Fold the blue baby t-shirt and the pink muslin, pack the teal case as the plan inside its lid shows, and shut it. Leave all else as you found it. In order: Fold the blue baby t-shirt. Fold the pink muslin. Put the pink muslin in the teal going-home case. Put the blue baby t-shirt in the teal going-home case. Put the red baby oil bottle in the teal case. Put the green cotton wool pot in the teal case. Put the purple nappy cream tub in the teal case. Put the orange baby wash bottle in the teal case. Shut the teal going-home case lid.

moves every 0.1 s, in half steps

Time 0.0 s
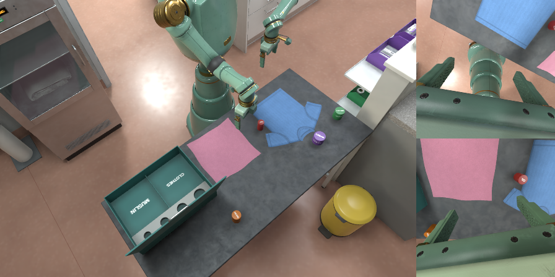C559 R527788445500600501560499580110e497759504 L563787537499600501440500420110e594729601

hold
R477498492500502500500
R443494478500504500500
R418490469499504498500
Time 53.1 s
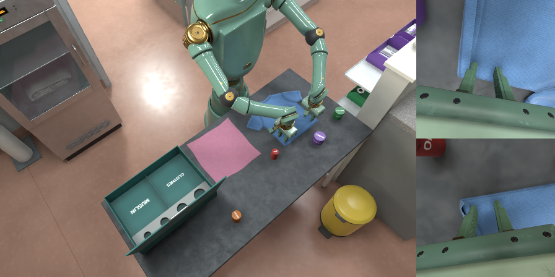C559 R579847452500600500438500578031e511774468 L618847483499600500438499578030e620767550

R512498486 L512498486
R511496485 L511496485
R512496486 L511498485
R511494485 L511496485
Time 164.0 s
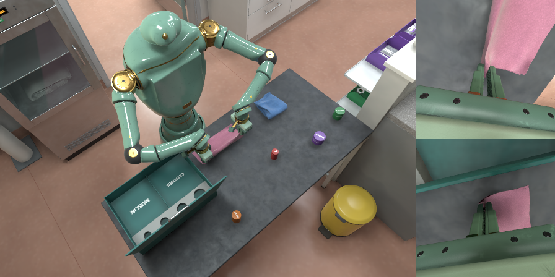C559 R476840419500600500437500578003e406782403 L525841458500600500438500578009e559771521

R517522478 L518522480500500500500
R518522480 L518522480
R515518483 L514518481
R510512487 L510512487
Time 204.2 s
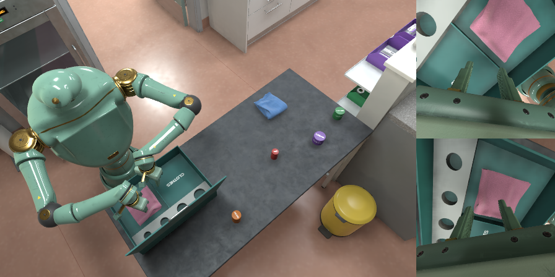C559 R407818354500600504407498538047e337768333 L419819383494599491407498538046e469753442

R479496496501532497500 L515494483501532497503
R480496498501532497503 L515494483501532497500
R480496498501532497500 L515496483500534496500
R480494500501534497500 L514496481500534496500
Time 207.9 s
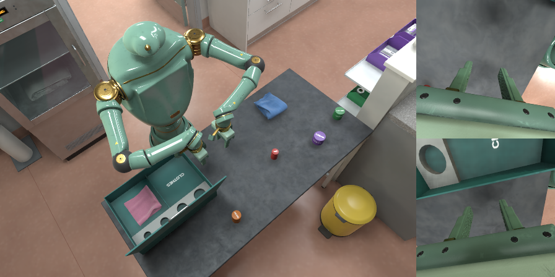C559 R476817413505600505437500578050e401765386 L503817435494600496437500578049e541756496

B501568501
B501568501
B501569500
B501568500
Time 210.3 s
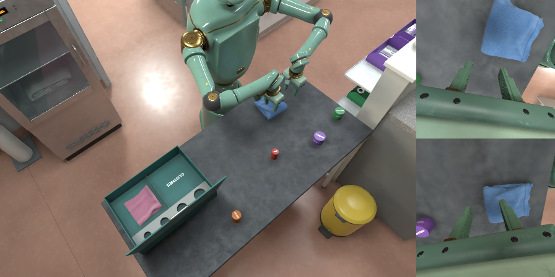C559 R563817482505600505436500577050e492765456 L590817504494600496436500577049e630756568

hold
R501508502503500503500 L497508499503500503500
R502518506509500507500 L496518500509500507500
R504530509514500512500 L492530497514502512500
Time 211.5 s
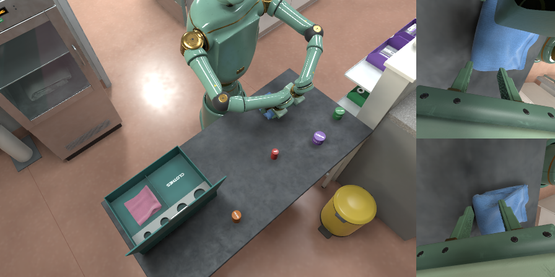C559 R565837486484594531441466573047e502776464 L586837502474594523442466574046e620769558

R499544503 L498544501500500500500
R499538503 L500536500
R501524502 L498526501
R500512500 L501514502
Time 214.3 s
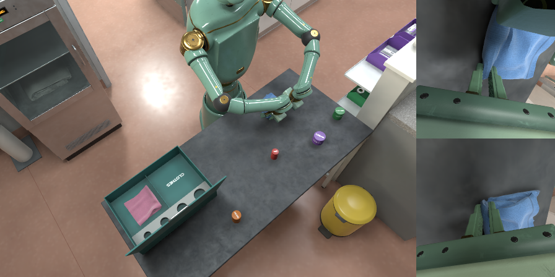C559 R565846486484594531440466573013e503781467 L586846502473594523442466574012e618775557

R501502502500500500497
R501502502500500500494 L500502500499500498494
R500502500500500500495 L500502500499500498494
hold
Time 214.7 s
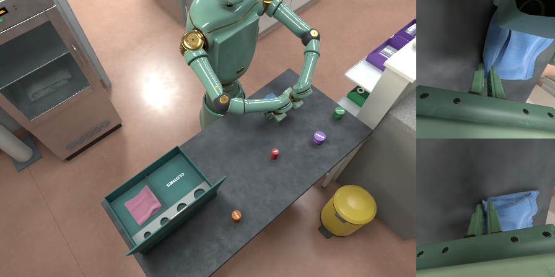C559 R565846486484594531441465573008e503781467 L586846502474594523442466574008e618775557

hold
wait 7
R498492501497500499500 L499494503
R498482501497500497500 L499482503497500497500
R499468503494500496500 L497468503494500496500
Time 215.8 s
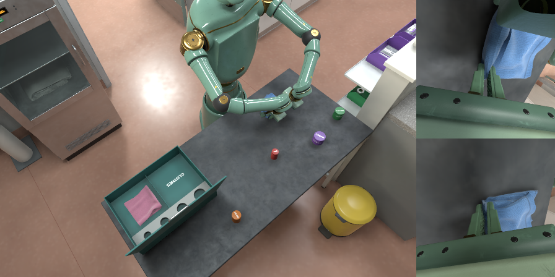C559 R565844486485594531440467573007e502781466 L586844503474594522442467574008e619774558

R497456503493500494500 L497456503493500494500
R496452506493500494500 L496452506493500494500
R495452504491500495500 L496452506491500495500
R496452506491500493500 L494452507491500493500
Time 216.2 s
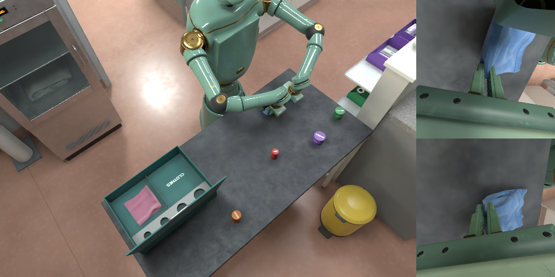C559 R564835487489596525439473575007e499775462 L585835503478596516441474576008e623768561

R494452507491500493500 L493452509492500492500
R492454508492500492500 L493452509492500492500
R494452507492500492500 L494452507491500493500
R494454507491500493500 L494454507491500495500
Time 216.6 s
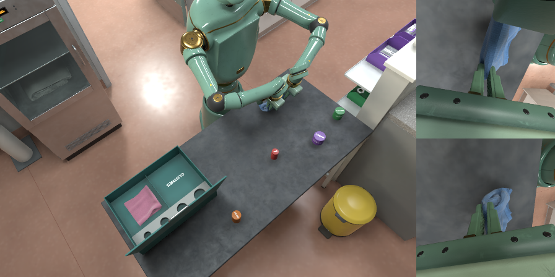C559 R563825488495598519438482576007e497769459 L584825505484598510439482577008e626761563

R494452507491500495500 L495452509493500494500
R495452504491502495500 L494452507493500494500
R497452503493502494500 L495452504493500494500
R499452503494500496500 L499452503493500494500
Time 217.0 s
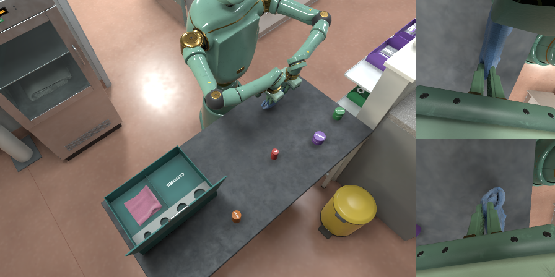C559 R562815489499599513438489578007e495762457 L583815506488599504438489578008e628754565

R500452500497500497500 L500452500496500495500
R502450499497500497500e501474497 L502450499497500497500
R501452497497500497500 L501452497497500497500
R501452497495500498500 L501450497497500497500
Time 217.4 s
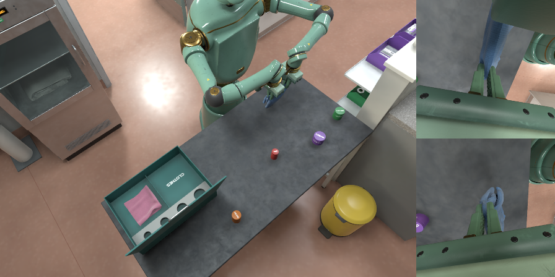C559 R563805489501599510438493578007e495756456 L584805506490600501438493578008e629747565

R501452497495500498500 L501450497497500497500
R502450499497500497500 L501450497497500497500
R503450497497500497500 L502452499497500497500
R503450497496500495500 L501452497496500495500
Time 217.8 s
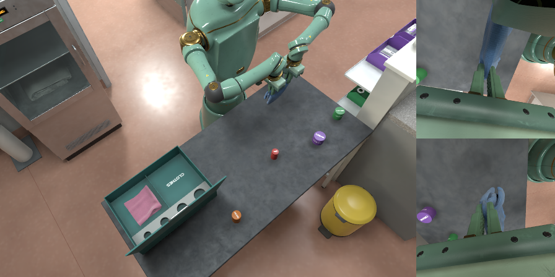C559 R563796489503600508438496578007e496748456 L584796505492600499438496578008e628740566

R501454497497500497500 L501452497
R501460497497500497500 L501460497497500497500
R500472500 L502472499
R501484502497500499500 L501484502
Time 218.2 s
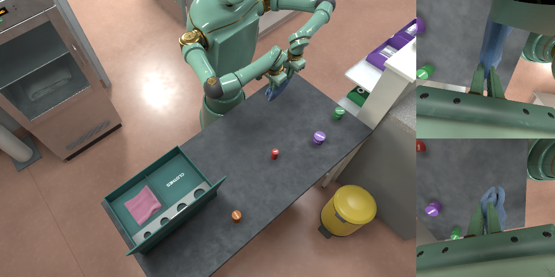C559 R563787488505600505438499578007e495742456 L584786505495600496438500578008e628735567

R500494500
hold
L500500500
hold
hold
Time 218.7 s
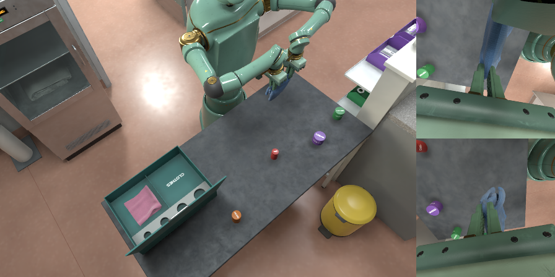C559 R564786488506600504438500578007e495742456 L584786505494600496438500578008e628734567

hold
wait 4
B500497500
B500491500
B500485500
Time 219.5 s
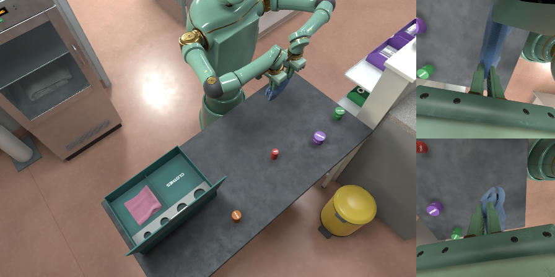C559 R563786487505600504438500578007e494742455 L584786504494600496438500578008e627734566

B500480500
B500475500
B500470499
B500464499
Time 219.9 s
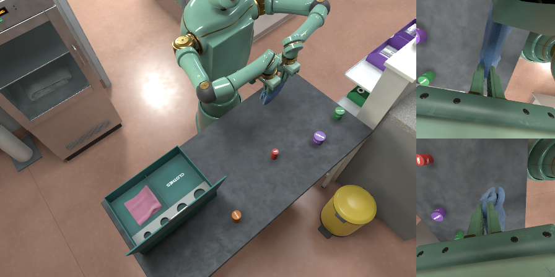C559 R555786481505600504438500578007e486742449 L576786497494600496438500578008e619734559

B499459500
B499455500
B500452499
B500448499
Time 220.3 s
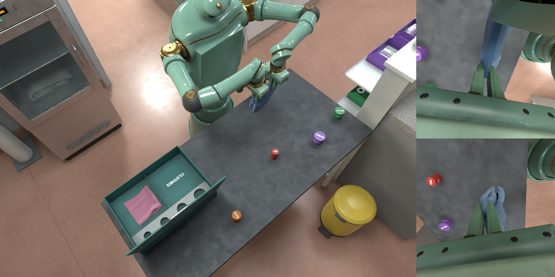C559 R542786471506600504438500578007e472742438 L563786487494600496438500578008e604734547

B500445499
B499442499
B499439499
B500438500
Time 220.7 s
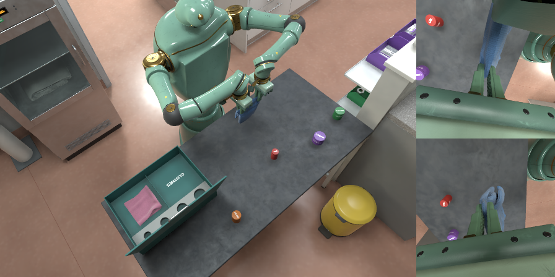C559 R523786456506600504438500578007e452742422 L544786472494600496438499579008e585734532

B500436500
B499434499
B499433499
B500434499
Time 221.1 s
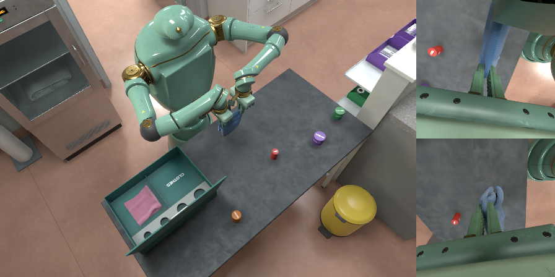C559 R499786436506600504438500579007e431742405 L520786453494600496438500579008e564734515

B500434499
B499435499
B499436499
B500439499
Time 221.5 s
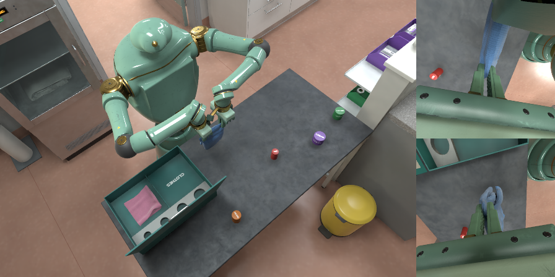C559 R477786419506600504438500579007e409742388 L498786436494600496439499579008e542734497

B500440500
B500443500
B500446499
B499449499
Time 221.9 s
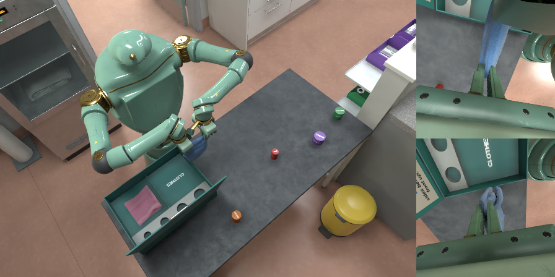C559 R458786404506600504438500579007e390742373 L479786420494600496439499579008e523734482

B499453499
B500458499
B500463500
B500467500
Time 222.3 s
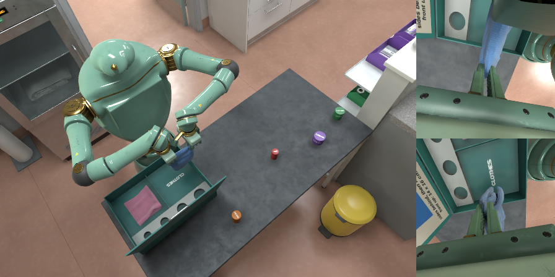C559 R444786393506600504439500579007e375742362 L465786409494600496439499579008e509734471

B500472500
B500477500
B500482500
B500488499
